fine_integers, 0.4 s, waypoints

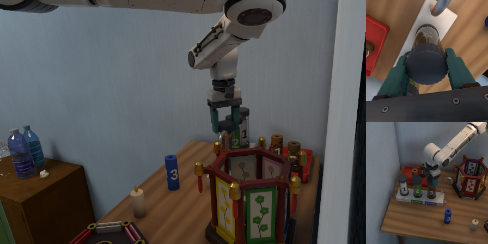R 576 423 183, 0 0 -100, -87 -49 0, 56. Base. Camera 701 -395 490, -29 90 -32, 96 28 -9
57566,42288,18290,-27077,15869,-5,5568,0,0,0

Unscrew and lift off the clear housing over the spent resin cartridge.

57578,42205,18364,-31243,2984,-18,4621,3,2,-3
